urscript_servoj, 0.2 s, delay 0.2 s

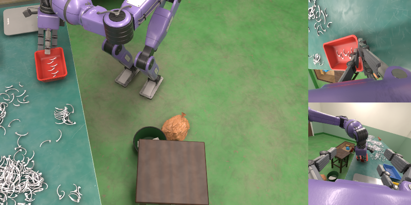R joints 8 31 78 141 -47 77 -36, 336 -295 996, 64 77 -7, 77 -64 2, 128. L joints 125 32 -80 108 65 -94 -125, 562 -136 793, 42 4 -91, -66 -67 -34, 6. Torso joints 243. Camera 1123 620 1771, -49 -21 -85, -48 87 6
servoj([0.1439, 0.5385, 1.3542, 2.4540, -0.8234, 1.3365, -0.6316]) # right
rq_move(0) # right
servoj([2.1834, 0.5643, -1.3901, 1.8788, 1.1359, -1.6470, -2.1811]) # left
rq_move(244) # left
set_torso([0.243])

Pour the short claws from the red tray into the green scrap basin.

servoj([2.2336, 0.5789, -1.3411, 1.8815, 1.1997, -1.6884, -2.2006]) # left
rq_move(254) # left
